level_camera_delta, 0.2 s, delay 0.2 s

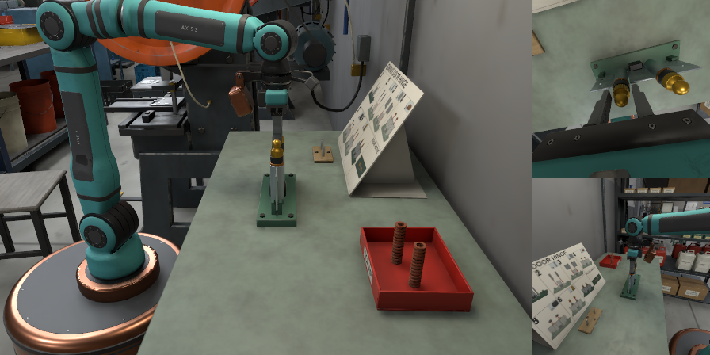R 20 341 973, 0 100 0, -6 0 -100, 36. Camera 498, -1 42 91, 100 2 0

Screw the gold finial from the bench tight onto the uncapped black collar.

R500499500500476500505
